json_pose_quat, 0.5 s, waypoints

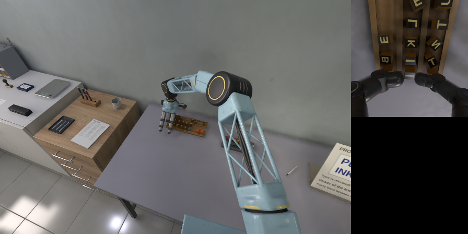R 789 454 783, 1 0 -100, -100 7 -1, 16, tips 0 -21 158, 30 124 157, 0 18 160, -30 124 157. Camera 18 224 1645, 67 17 -72, 25 -97 0
{"arm": {"position": [0.789, 0.454, 0.783], "rotation": [0.002, -0.682, 0.732, -0.003], "gripper": 0.016, "thumb": [0.000, -0.021, 0.158], "index": [0.030, 0.124, 0.157], "middle": [0.000, 0.018, 0.160], "ring": [-0.030, 0.124, 0.157]}}

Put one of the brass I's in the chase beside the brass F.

{"arm": {"position": [0.790, 0.454, 0.782], "gripper": 0.007, "thumb": [0.000, -0.016, 0.158], "index": [0.030, 0.125, 0.157], "middle": [0.000, 0.013, 0.160], "ring": [-0.030, 0.124, 0.158]}}
